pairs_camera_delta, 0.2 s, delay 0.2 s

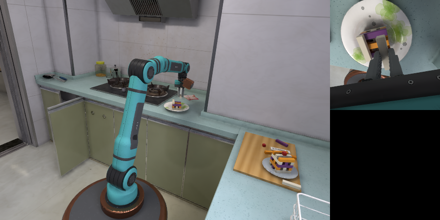R 126 -118 1641, -6 92 40, 100 6 2, 16. Base. Camera 1030, 6 -92 -39

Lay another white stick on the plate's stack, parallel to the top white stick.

position x=+1 y=+8 z=+4 grip=-1 | base forward=+0 left=+0 turn_left=+0.0
